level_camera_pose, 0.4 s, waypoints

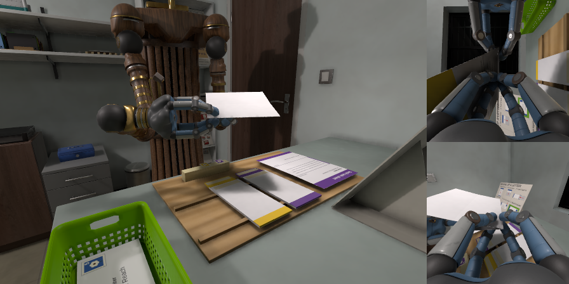R -4 84 589, 100 0 4, 3 76 -65, 14, tips 0 -16 180, 17 0 179, 0 17 179, -17 1 180. L 37 87 675, 4 -4 -100, -71 71 -5, 0, tips 0 9 179, 11 -1 179, 0 -11 179, -10 -1 178. Base. Camera 330, -1 26 96, 100 2 0
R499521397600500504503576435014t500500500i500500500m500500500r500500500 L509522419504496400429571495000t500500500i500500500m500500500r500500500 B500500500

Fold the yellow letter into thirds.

R499521397600500504503579439000t500517490i479500487m500479487r523499486 Lt499478485i474501482m500530479r528503480
